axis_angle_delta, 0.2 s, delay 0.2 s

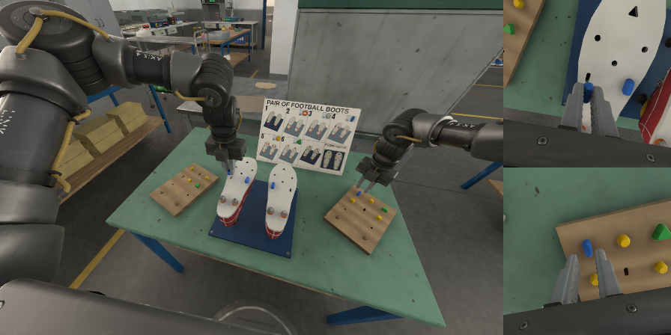R 616 -358 63, 0 0 -100, -64 -77 0, 21. L 503 149 193, 0 -1 -100, -11 -99 1, 11. Base. Camera 131 13 593, 70 12 -71, 16 -99 0

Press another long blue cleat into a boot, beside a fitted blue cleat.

right position: 0.0 0.0 -0.4; rotation: -0.39 -0.92 -0.06 0.2
left position: 0.0 0.0 0.0; gripper: 0.0
base: 0.0 0.0 0.0
